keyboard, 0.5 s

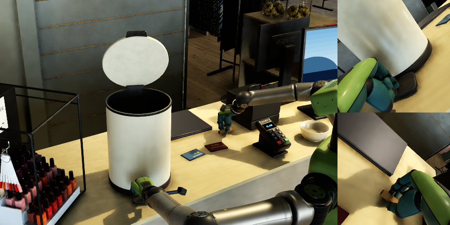R 279 1040 2010, 0 100 0, -53 0 85, 13, tips 15 32 125, 21 60 126, 4 59 125, -13 57 121, -27 55 110. L -76 1036 1459, -17 88 45, 30 48 -82, 0, tips 21 -44 80, 17 -48 124, 6 -44 74, -10 -41 67, -22 -38 59. Camera 1063, 1 43 90, 100 -1 0

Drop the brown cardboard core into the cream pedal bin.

R> a10 r94 s19 i1 q2 j1 x12 L> index 0 -1 0
